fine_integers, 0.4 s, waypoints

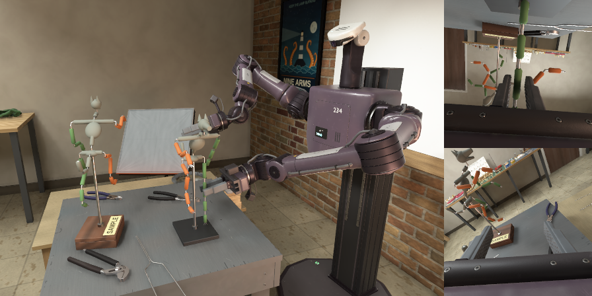R 604 -231 1018, 95 -19 -26, -28 -88 -39, 80. L 637 3 895, 97 -10 -21, 10 100 -1, 21. Base. Camera 1003 791 1281, -45 -85 -28, -88 47 0
60402,-23120,101813,-22860,7154,-18235,7992,63723,273,89508,819,17805,-767,2105,0,0,0

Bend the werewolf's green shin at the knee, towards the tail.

60396,-23044,101839,-22738,7223,-18272,7991,63694,346,89560,823,17794,-799,39,6,2,0
